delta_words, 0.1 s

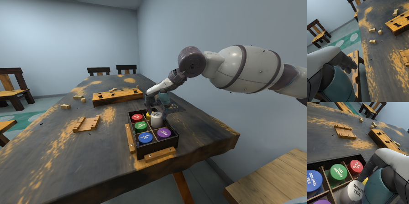R 15 238 407, 0 100 -1, -85 1 53, 31, tips 21 23 153, 21 93 155, 9 55 79. L -479 38 171, 0 100 0, 56 0 -83, 119, tips 21 14 152, 30 -130 154, 6 -130 154. Base. Head -34 24. Camera 1324, 0 41 91, 100 0 0

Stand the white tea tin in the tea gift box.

R down 11 near 1 tipaway 0 close 15t500511498i501489499m500500500 L right 0 B500500500
